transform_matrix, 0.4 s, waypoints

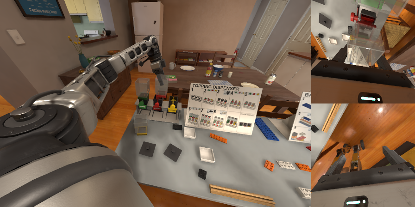R 272 -260 260, 0 0 -100, 0 -100 0, 110. L 545 445 303, 19 -28 -94, 82 57 0, 76. Base. Head 45 38. Camera 101 61 579, 56 56 -61, 71 -71 0
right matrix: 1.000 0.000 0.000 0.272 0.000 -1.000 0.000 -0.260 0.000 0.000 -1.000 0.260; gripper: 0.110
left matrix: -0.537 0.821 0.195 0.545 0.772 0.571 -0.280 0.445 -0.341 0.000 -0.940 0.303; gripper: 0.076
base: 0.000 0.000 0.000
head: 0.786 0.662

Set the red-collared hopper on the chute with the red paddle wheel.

right matrix: 1.000 0.000 0.000 0.271 0.000 -1.000 0.000 -0.260 0.000 0.000 -1.000 0.260
left matrix: -0.532 0.821 0.210 0.535 0.785 0.570 -0.240 0.448 -0.317 0.037 -0.948 0.299; gripper: 0.066
